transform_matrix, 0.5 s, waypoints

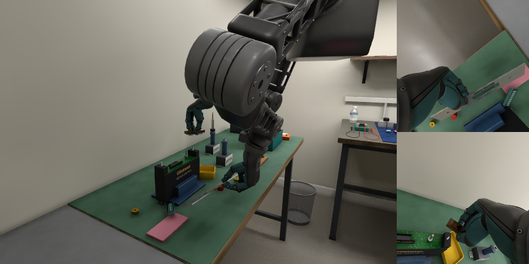R 399 -32 214, 7 -5 -100, 77 -63 9, 16, tips 16 31 124, 24 62 125, 6 61 126, -11 43 56. L 241 140 98, 80 -25 -54, 51 -18 84, 0, tips 15 -41 124, 24 -53 126, 6 -53 124, -10 -43 56. Base. Camera 125 817 432, 28 -93 -24, -96 -29 -1
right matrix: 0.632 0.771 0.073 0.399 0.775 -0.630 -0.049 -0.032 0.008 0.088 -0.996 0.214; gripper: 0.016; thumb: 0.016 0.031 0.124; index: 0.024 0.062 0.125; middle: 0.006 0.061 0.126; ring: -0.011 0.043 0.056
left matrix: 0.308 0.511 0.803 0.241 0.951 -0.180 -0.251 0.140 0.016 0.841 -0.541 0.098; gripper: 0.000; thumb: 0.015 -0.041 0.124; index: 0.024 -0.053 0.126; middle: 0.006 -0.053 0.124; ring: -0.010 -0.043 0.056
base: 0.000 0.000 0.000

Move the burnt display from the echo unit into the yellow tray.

right matrix: 0.703 0.706 0.083 0.385 0.711 -0.699 -0.080 -0.075 0.002 0.116 -0.993 0.192; gripper: 0.000; thumb: 0.016 0.050 0.117; index: 0.022 0.053 0.122; middle: 0.006 0.050 0.121
left matrix: 0.308 0.510 0.803 0.241 0.951 -0.180 -0.250 0.140 0.017 0.841 -0.540 0.098; thumb: 0.017 -0.064 0.114; index: 0.020 -0.039 0.119; middle: 0.005 -0.044 0.119
